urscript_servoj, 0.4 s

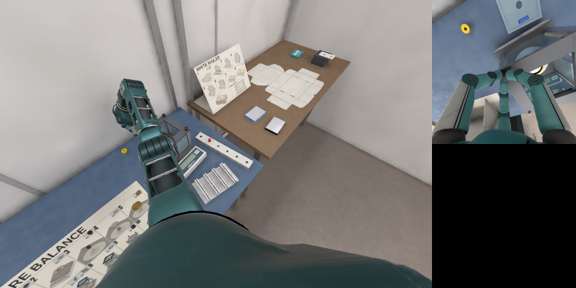R joints -10 60 46 32 -83 126, 674 162 198, 0 -1 -100, -41 -91 1, 10, tips 0 -13 152, 11 6 152, -12 7 152. Torso joints 746. Base. Camera 100 -22 781, 56 -18 -81, -30 -95 0
servoj([-0.1734, 1.0491, 0.8045, 0.5612, -1.4436, 2.2077])
rq_move(238)
set_thumb([0.000, -0.013, 0.152])
set_index([0.011, 0.006, 0.152])
set_middle([-0.012, 0.007, 0.152])
set_torso([0.746])
set_base([0.000, 0.000, 0.0000])

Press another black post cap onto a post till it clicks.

servoj([-0.1725, 1.0518, 0.7919, 0.5626, -1.4361, 2.2018])
rq_move(232)
set_thumb([0.000, -0.015, 0.152])
set_index([0.013, 0.008, 0.152])
set_middle([-0.014, 0.008, 0.152])
set_base([0.000, 0.000, -0.0003])
